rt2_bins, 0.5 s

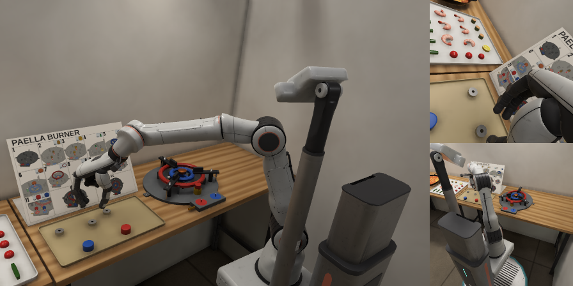R 485 520 97, 1 -2 -100, 68 74 -1, 41, tips 21 36 177, 34 98 178, 9 98 178, -14 57 94, -30 56 85. Base. Camera -480 796 760, 72 -57 -39, -58 -81 12

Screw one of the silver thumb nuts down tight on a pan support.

0 128 131 106 129 130 126 178 128 128 128 128 128 128 128 128 128 128 128 128 128 128 128 128 128 128
